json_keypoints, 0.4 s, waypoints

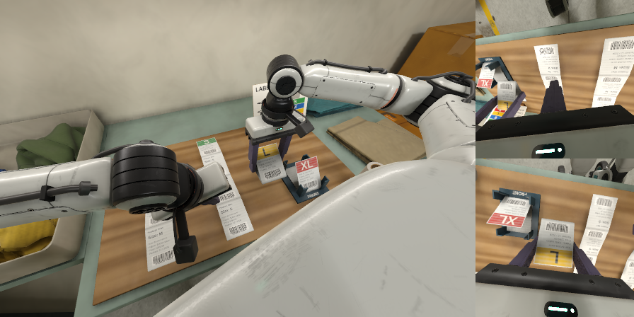R 365 -299 97, 1 0 -100, 23 97 0, 78. L 340 -108 111, 24 -34 -91, 23 93 -28, 0. Camera 135 -43 502, 55 -36 -76, -55 -83 0
{"right": {"points": [363.9, -298.5, 217.0, 353.9, -346.1, 96.9, 376.4, -251.1, 97.0]}, "left": {"points": [311.3, -67.9, 220.2, 342.0, -98.9, 108.0, 337.4, -117.5, 113.7]}}

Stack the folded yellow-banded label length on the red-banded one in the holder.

{"right": {"points": [311.8, -358.7, 252.0, 301.1, -405.3, 132.2, 322.9, -312.9, 131.9]}, "left": {"points": [311.1, -68.1, 220.2, 341.9, -99.0, 108.0, 337.3, -117.7, 113.7]}}
